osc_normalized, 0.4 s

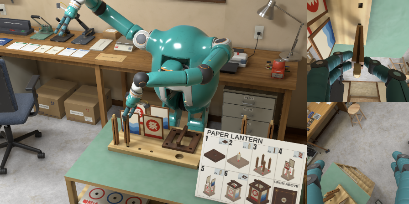R 405 -522 525, 59 -29 -75, -68 -68 -28, 126, tips 0 -75 146, 12 74 147, -12 74 147. L 548 -85 206, 0 -39 -92, 100 5 -2, 18, tips 0 18 145, 12 -17 147, -12 -17 146. Base. Camera 1924 715 1221, -78 -37 -51, -41 91 -3

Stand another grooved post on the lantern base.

[0.000, 0.000, 0.000, 0.000, 0.000, 0.000, -1.00, 0.000, 0.000, 0.000, 0.000, 0.000, 0.000, 0.000, 0.000, 0.000, 0.000, -0.001, 0.100, 0.000, 0.000, 0.000, 0.95, 0.000, 0.000, 0.000, 0.000, 0.000, 0.000, 0.000, 0.000, 0.000, 0.000, 0.000, 0.000]
